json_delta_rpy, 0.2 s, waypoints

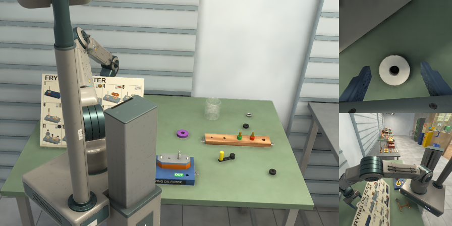R 460 -390 51, -6 26 -96, 98 18 -1, 74. Base. Camera -824 640 1060, 54 -65 -54, -75 -66 4

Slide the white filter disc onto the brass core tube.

{"arm": {"position": {"x": -2.6, "y": -2.9, "z": -8.3}, "rotation": {"roll": 0.7, "pitch": 0.1, "yaw": -0.2}}}
